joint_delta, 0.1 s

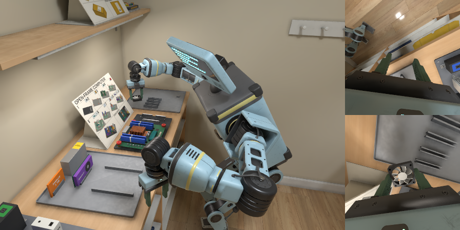R joints 128 67 -85 87 -89 100 -82, 529 -471 88, 0 -1 -100, -98 -22 1, 59. L joints 144 74 -99 109 -81 98 -27, 459 411 111, 0 0 -100, 89 46 0, 58. Torso joints 317. Base. Camera 492 1002 786, -12 -86 -50, -99 13 2

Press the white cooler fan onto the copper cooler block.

R509466506563522509490490 L504500502500502504500500 T498 B500500500
